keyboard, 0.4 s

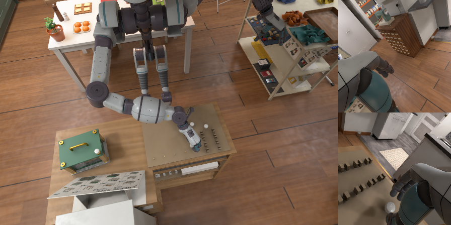R 100 1152 463, -1 100 0, 58 0 -81, 40, tips 21 28 153, 34 88 155, 9 89 154. L 573 801 979, 1 100 0, -96 1 27, 119, tips 22 14 152, 30 -130 154, 6 -130 154. Base. Camera 1210, -3 86 52, 100 4 0

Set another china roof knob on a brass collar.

R> f21
